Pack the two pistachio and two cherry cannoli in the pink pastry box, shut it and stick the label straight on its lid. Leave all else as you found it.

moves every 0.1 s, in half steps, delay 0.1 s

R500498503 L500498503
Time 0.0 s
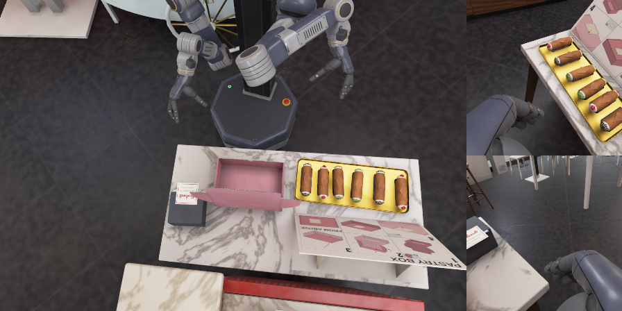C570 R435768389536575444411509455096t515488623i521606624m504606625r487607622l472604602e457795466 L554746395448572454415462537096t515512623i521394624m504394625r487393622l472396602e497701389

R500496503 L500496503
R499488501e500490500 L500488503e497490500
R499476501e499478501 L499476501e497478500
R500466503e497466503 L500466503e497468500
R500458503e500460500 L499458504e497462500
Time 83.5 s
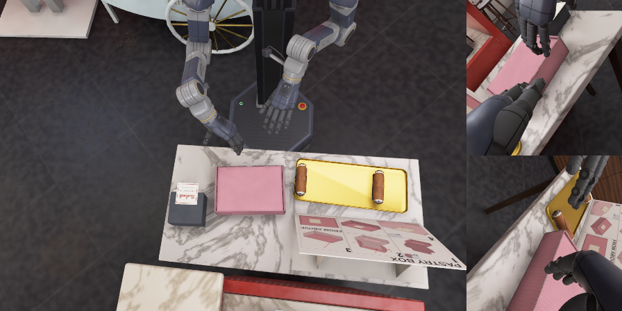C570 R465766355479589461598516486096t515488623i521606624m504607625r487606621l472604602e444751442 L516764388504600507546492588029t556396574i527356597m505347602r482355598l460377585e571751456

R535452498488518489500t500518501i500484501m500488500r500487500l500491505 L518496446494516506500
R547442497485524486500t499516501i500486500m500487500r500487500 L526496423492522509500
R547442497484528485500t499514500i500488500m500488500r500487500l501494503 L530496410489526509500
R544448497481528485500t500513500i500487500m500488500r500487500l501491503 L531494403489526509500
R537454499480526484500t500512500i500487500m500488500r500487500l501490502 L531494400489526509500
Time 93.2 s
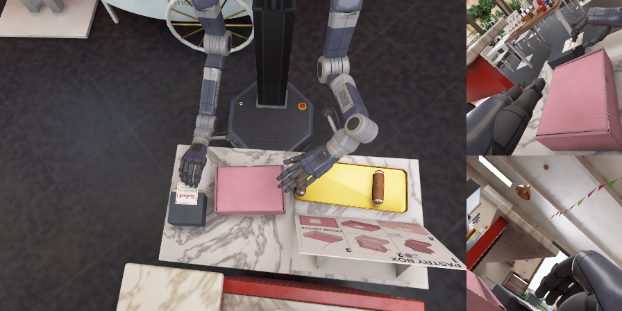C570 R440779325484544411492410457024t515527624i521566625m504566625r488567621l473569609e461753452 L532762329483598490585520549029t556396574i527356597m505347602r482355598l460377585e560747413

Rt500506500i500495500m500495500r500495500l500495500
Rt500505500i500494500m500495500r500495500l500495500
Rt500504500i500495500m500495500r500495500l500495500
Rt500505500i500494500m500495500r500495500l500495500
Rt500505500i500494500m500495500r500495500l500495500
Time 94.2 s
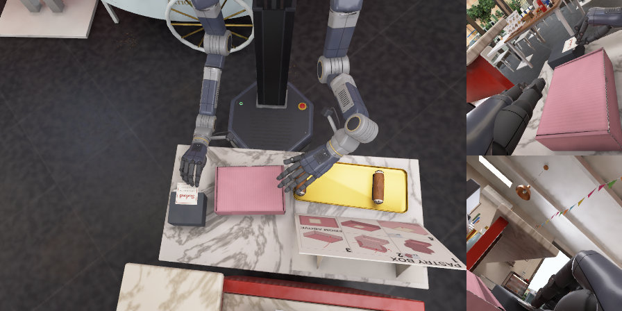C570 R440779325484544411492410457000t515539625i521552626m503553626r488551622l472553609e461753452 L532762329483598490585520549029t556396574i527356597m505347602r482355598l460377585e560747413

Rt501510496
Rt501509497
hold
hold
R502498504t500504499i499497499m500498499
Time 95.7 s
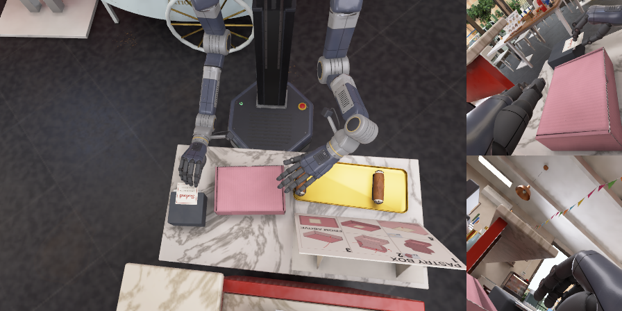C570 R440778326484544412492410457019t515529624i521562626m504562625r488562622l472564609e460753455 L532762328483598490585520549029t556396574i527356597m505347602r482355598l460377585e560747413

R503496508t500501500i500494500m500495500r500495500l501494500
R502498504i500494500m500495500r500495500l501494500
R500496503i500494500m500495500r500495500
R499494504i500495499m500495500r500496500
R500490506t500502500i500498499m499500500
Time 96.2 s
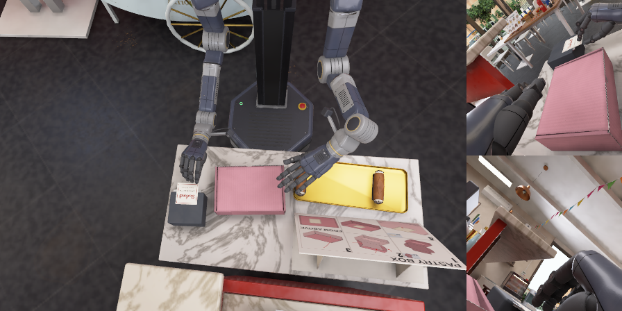C570 R441777328484544412492410457009t515530624i521553626m504554625r488552622l473553610e459753456 L532762328483598490585520549029t556396574i527356597m505347602r482355598l460377585e560747413

R500488506t500507499i500497499m500500499r500499500
R502488504t500504500i500499500m500498500
Rt500505500m500497500
Rt500504501
Rt500505500
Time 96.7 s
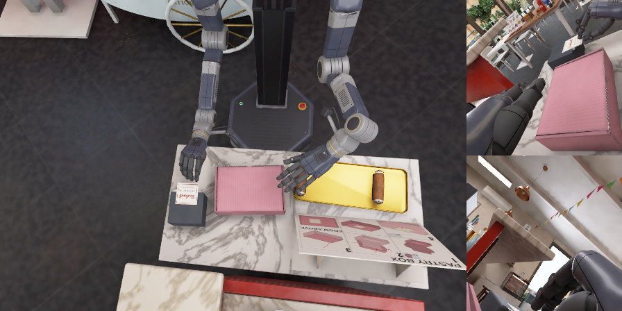C570 R441775328484544411492410457000t515535624i521550625m504551625r488551622l473553609e459753457 L532762329483598490585520549029t556396574i527356597m505347602r482355598l460377585e560747413

Rt500505500
Rt500506500
Rt500504499i500499500m500499500
R500498503t501508497i500495498m500498499
R499498504t500504498i500496499m500499500
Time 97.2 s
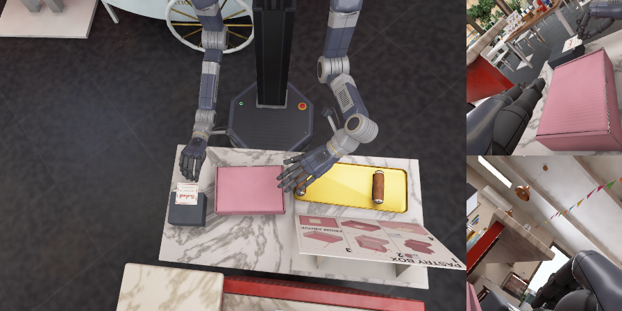C570 R441775328484544411492410457000t515541625i521551626m504550625r488551622l473553609e459753457 L532762329483598490585520549029t556396574i527356597m505347602r482355598l460377585e560747413

hold
R500498503i499497499
Rt501504499
hold
R500500503t501502499i500499499m500501500r500501500l500501500
R500504506t501496500i500506500m500507500r500507500l500506500
R500510508t500489500i500512501m500511500r500514501l500509500
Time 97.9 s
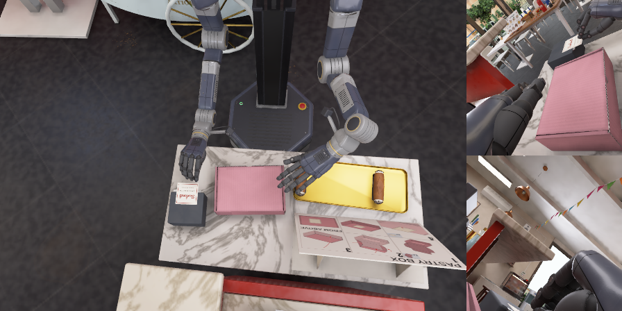C570 R441775329484544411492410457000t515540624i521551625m504550625r488552622l473553609e459753458 L532762329483598490585520549029t556396574i527356597m505347602r482355598l460377585e560747413

R502514510t500487501i500514501m500511500r500510500l500510500
R502514507i500510500m500510501r500508500
R499510501r500504499l500507500
R498506496m500504500l500505500
R498502490
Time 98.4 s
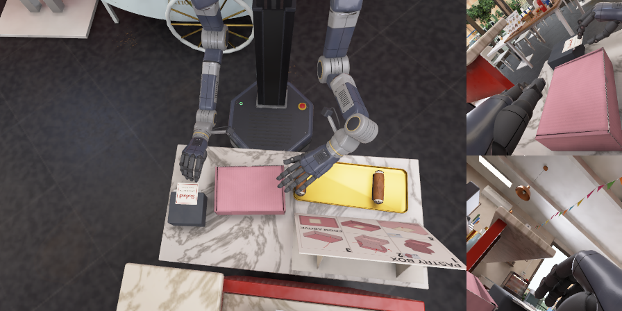C570 R441778330484544411492410457023t515528625i521566626m504565626r488565622l473565609e459753457 L532762329483598490585520549029t556396574i527356597m505347602r482355598l460377585e560747413

R498498484
R498496482
R498496482
R498498482
R497498486
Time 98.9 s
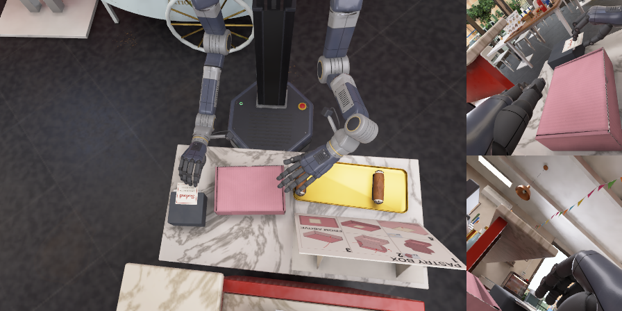C570 R440779325484544411492410457024t515527625i521566626m504567625r488566621l473569609e461753452 L532762329483598490585520549029t556396574i527356597m505347602r482355598l460377585e560747413

hold
hold
hold
R501498501t500507500i500494500m500495500r500496500l500495500
hold
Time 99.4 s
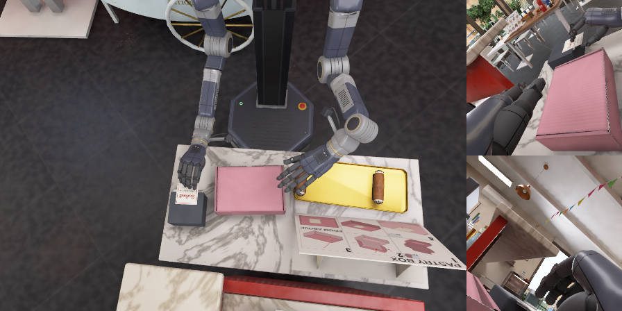C570 R439779323484544411492410457024t515527625i521566626m504566625r488566621l473568609e462753450 L532762329483598490585520549029t556396574i527356597m505347602r482355598l460377585e560747413

Rt500507500i500494500m500495500r500496500l500494500
Rt500506500i500494500m500495500r500496500l500494500
Rt500506500i500494500m500495500r500496500l500494500
Rt500506499i500493499m500495500r500496500l500494500
Rt500506499i500494499m500495500r500496500l500494500
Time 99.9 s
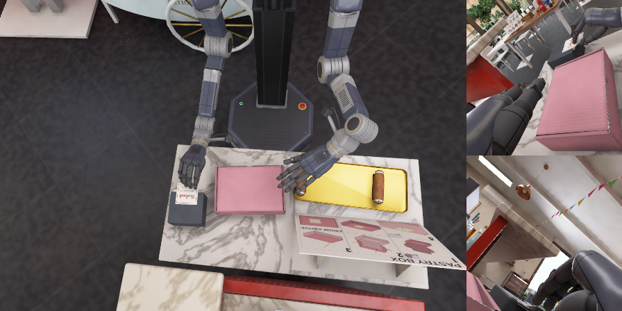C570 R440779323484544411492410457004t515538625i521556626m504558625r488559621l472558610e462753450 L532762329483598490585520549029t556396574i527356597m505347602r482355598l460377585e560747413

Rm500495500r500496500
Rt500502500i500499500m500497500r500495500l500496500
Rt500505498i500497499m500499499r500492500l500497500
R500498503t501510496i499495498r500494500
R500494503t501513495i499494497m501498498
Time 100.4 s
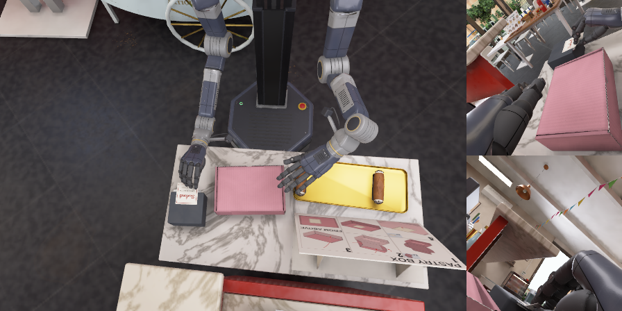C570 R440778323484544411492410457000t515541624i521553626m504555625r487550622l472551610e462753450 L532762329483598490585520549029t556396574i527356597m505347602r482355598l460377585e560747413

R500492506t501512496
R500490508i500493497m500497498r500499500l501499500
R502486510
R502484510m500498499
R503484511
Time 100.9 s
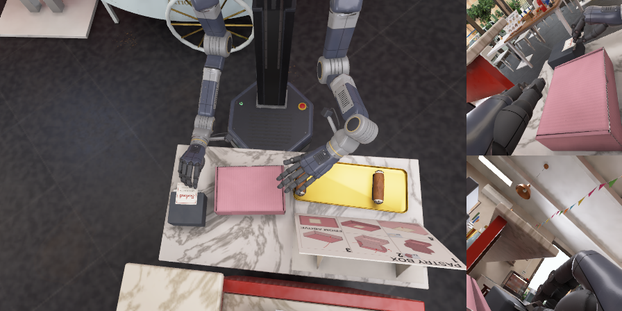C570 R439777323484544412492410457000t515541624i522553625m504553624r488548621l473550610e461753451 L532762328483598490585520549029t556396574i527356597m505347602r482355598l460377585e560747413

R505484513
R506484511m500499500
R506486511
hold
R506490508499498501500
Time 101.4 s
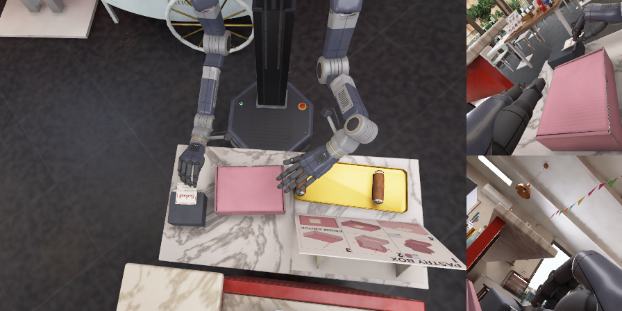C570 R439776324484544412492410456000t515540625i522553625m504552624r488548621l473550610e461753453 L532762328483598490585520549029t556396574i527356597m505347602r482355598l460377585e560747413

R504490507
Ri499493498m500497499
hold
hold
hold
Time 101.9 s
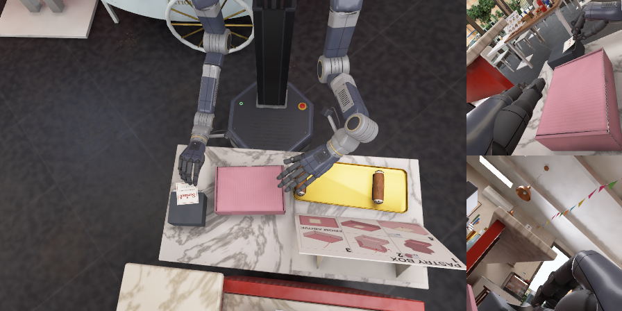C570 R440775325484544412493410457000t515542624i521553626m504553625r488548621l473550610e461753453 L532762329483598490585520549029t556396574i527356597m505347602r482355598l460377585e560747413

R500500500
hold
hold
hold
hold
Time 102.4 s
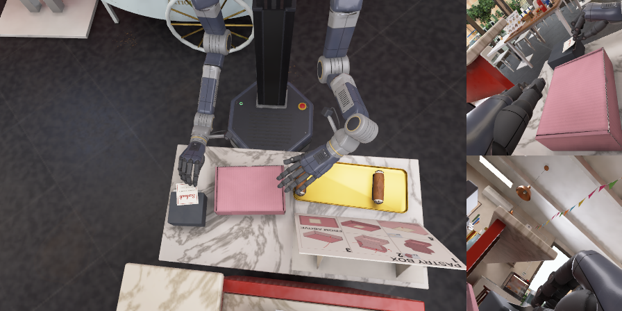C570 R440775324484544411493410457000t515542624i521553626m504553625r488548621l473550610e461753453 L532762329483598490585520549029t556396574i527356597m505347602r482355598l460377585e560747413

R502482510
R506466517
R526454516499500501500t502511496m501496497
R548450510497498500500
R573464495
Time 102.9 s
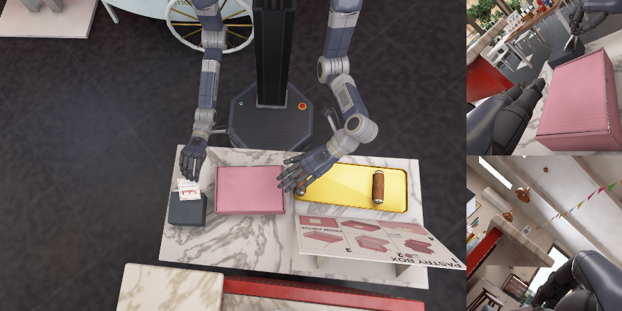C570 R445766327485543411493410458000t515542624i521553626m504553624r488548621l473550610e458752459 L532762329483598490585520549029t556396574i527356597m505347602r482355598l460377585e560747413

R593482483
R604490480501500499500
R607496486506500497500
R606496496508504497500
R603498504511506497500
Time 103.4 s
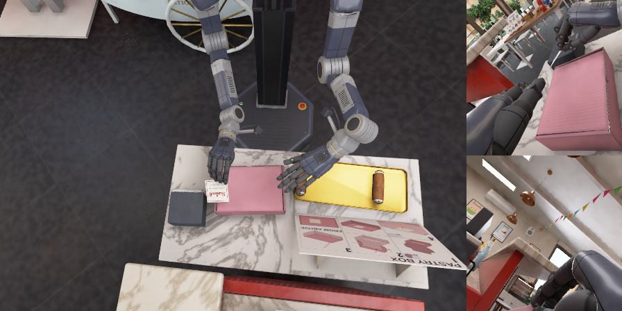C570 R473763323485546413491411455000t515542624i521553626m505553624r488548621l473550610e460753454 L532762328483598490585520549029t556396574i527356597m505347602r482355598l460377585e560747413

R604502516516510498500
R597508523517512500500e539496479
R568528521517510500500e536496485
R536548515513506498500
R510548507
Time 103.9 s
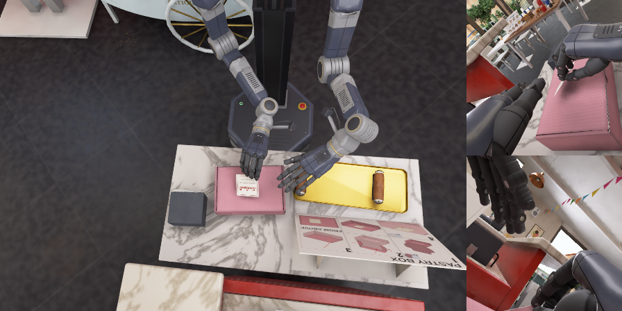C570 R494768327479557421485418445000t515542624i521553626m505553624r488548621l473550610e466752449 L533762329483598490585520549029t556396574i527356597m505347602r482355598l460377585e560747413

R500538503
R499522501
Rt503510496
hold
hold
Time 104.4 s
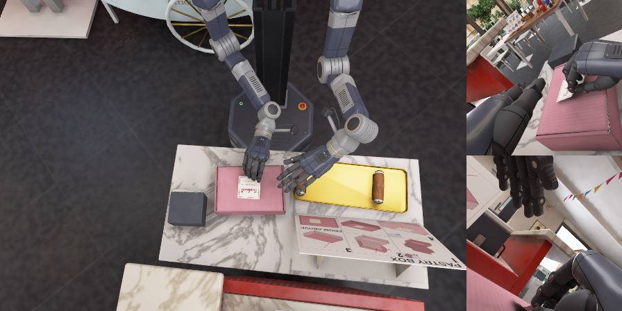C570 R495776327479558422485419444000t515542624i521552626m505553624r488548621l473550610e468752448 L533762329483598490585520549029t556396574i527356597m505347602r482355598l460377585e560747413

hold
hold
R499498504
hold
hold
hold
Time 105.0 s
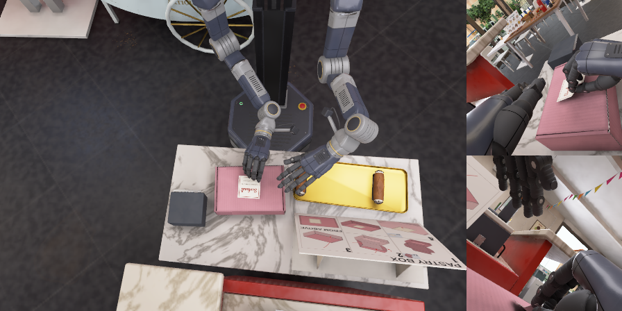C570 R495776328479558422485419444000t515541624i521552626m505553624r488548621l473550610e468752448 L533762329483598490585520549029t556396574i527356597m505347602r482355598l460377585e560747413

R494500500500494500500 L511494505
R493506499500488500500 L524488512
R494510500 L540482519
R497510503503496500500 L553478523
R497506500517500497500 L560476524
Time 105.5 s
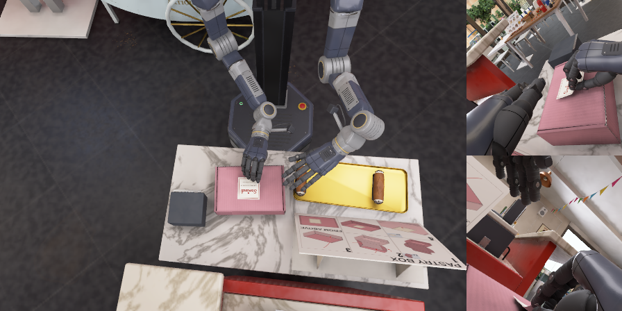C570 R494777327483559421488419442000t515541624i521552626m505553624r488548621l473550610e466752449 L539759331483598490585520549029t556396574i527356597m505347602r482355598l460377585e562747414

R497500497531502494500t502508498i499495498m500497499 L561476525
R498496496535500492500t500503499i500498499m500499499 L557476524
R497498494535500492500t500499500i500501500m500501500r500501500l500501500 L550478520
R497498494538500492500t500498500i500503500m500502500r500503500l500503500 L539482517
R496496493538500492500t500497500i500504500m500504500r500504500l500504500 L527488512
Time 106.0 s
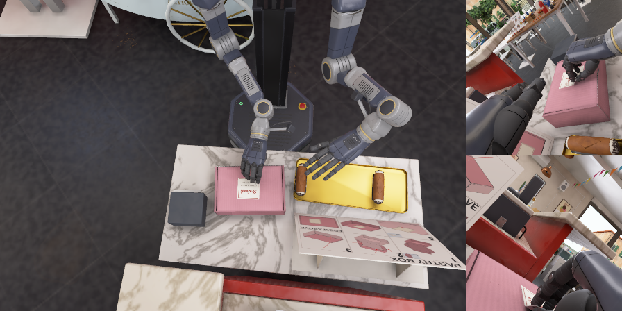C570 R494778327487578438484437424000t515540624i521553625m505554624r488548621l473550610e468752449 L554753337483598490585520549029t556396574i527356597m505347602r482355598l460377585e565747413

R496496493537500493500t500496500i500505500m500505500r500505500l500505500 L514494508
R497496492537500493500t500486500i500513500m500513501r500516501l500516500
R497496492538498492500t499475499i500515500m500516501r500525501l499521500
R495498490538498492500t500467498i500519500m500517501r500526500l500524500
R497500492538500492500t500469497i500516500m500515501r500517499l500517500
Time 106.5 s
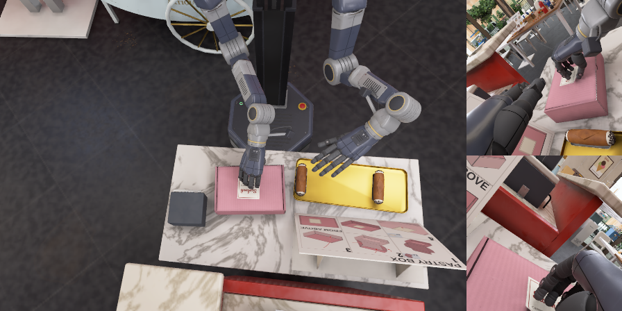C570 R493778325494596473480472406030t515525624i521569625m505570625r487571622l472571610e480748437 L558752338483598490585520549029t556396574i527356597m505347602r482355598l460377585e567746413

R497502492538500492500t500475497l501509499
R497502489537498493500t501485498l500504499 L499498501
R497500489534500493500t501494499
R497498494518500495500t500502500
R497502497507500498500t499512502m499501500
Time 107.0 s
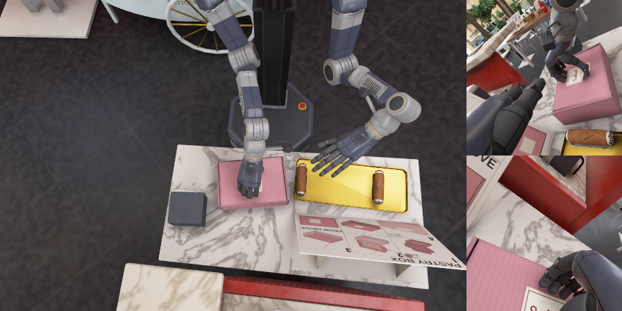C570 R493778323501600506479506402070t516496621i521581625m505581625r487583621l472585609e487739422 L558752338483598490585520549029t556396574i527356597m505347602r482355598l460377585e567746413

R497504497t499513503i500502500
R497506500t499512502m499502500
R497506503t500505501
R497506506i500504501
R497506509i500505501
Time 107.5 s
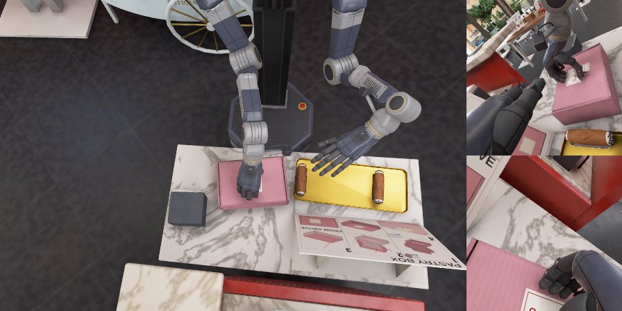C570 R493778322502600507480507402055t515511624i521580625m504582625r487583621l472585609e487739421 L558752338483598490585520549029t556396574i527356597m505347602r482355598l460377585e567746413

R499506510500500500500
R499506510
R499506510i500503500m501500500
R499506510m501499500
R499506513
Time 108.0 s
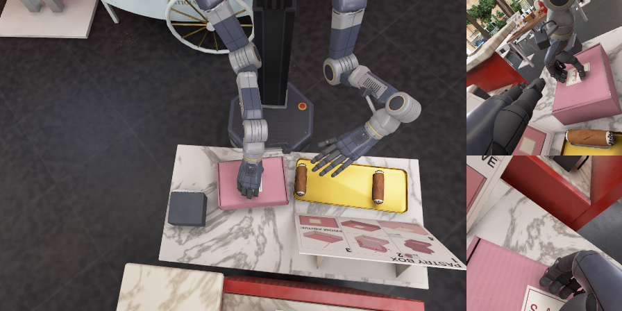C570 R493778324502600506480506402058t515511624i521584626m504583625r487583621l472585609e487740423 L558752338483598490585520549029t556396574i527356597m505347602r482355598l460377585e567746413

R493506516i500499500
R491506519t500502500i500501500m500499500r500497500l500497500
R488506522t500506500i500497500m499497500
R486506520t500508500i500497500
R489510514
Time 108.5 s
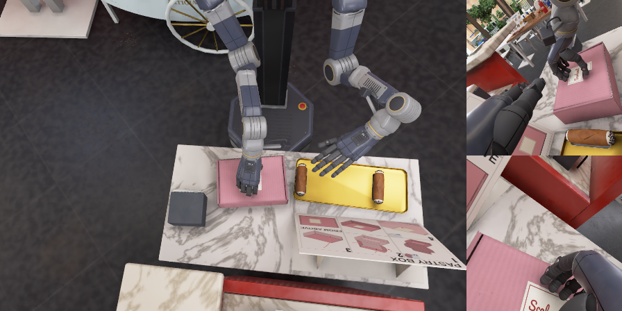C570 R492778326502600506480506402057t515513624i521587626m505584625r487581621l472582609e486742425 L558752338483598490585520549029t556396574i527356597m505347602r482355598l460377585e567746413

R493512507
R494514506
R493512510t500498500
R492508526t500497500i500499500m500499500
R490500540t500496500i500499500
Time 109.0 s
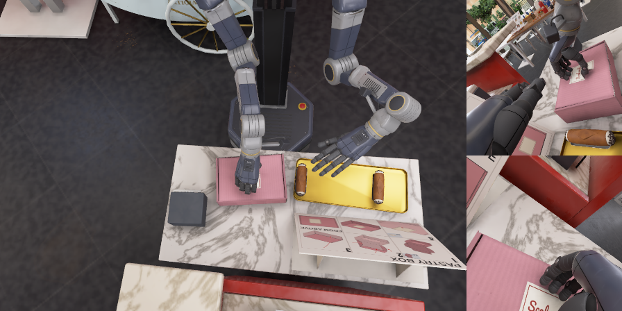C570 R492778328502600505480505402051t515519624i521586625m504584625r487580621l472582609e485742427 L558752338483598490585520549029t556396574i527356597m505347602r482355598l460377585e567746413

R490480537t500494500i500502500m499500500r500503500l500503500
R488454527t500488501i500506500m500505500r500510500l500508500
R474430528t500485500i500508500m500510500r500514500l501510499
R457422534i500506500m500509500l500509497
R442424541
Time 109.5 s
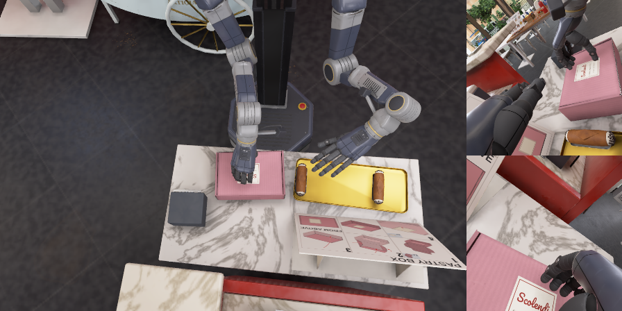C570 R488769336502600506480507402070t515505625i521591625m504590625r487589622l472590609e484745431 L558752338483598490585520548029t556396574i527356597m505347602r482355598l460377585e567746413

R433430550
R435444551e477508501
R446460545e459512500
R468478528e467510497
R489494512
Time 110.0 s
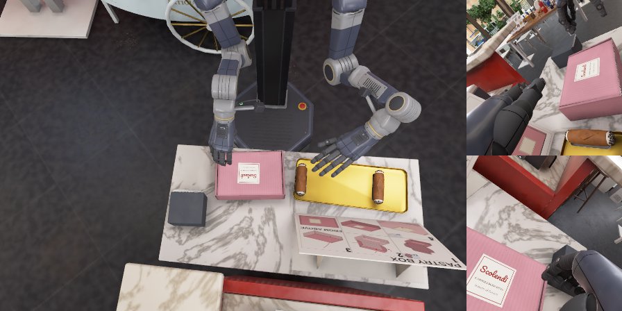C570 R472752348502600506480507402079t515500624i521594625m504594625r487594621l473592608e476747431 L558752338483598490585520549029t556396574i527356597m505347602r482355598l460377585e567746413

hold
hold
hold
hold
L496498504
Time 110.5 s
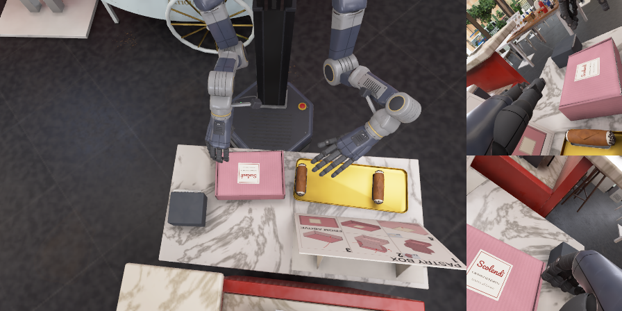C570 R471752349502600507480507402079t515500624i521594625m504594625r487594621l473592608e476747431 L558752338483598490585520549029t556396574i527356597m505347602r482355598l460377585e567746412

L496498504
hold
hold
R518516498
R539536493
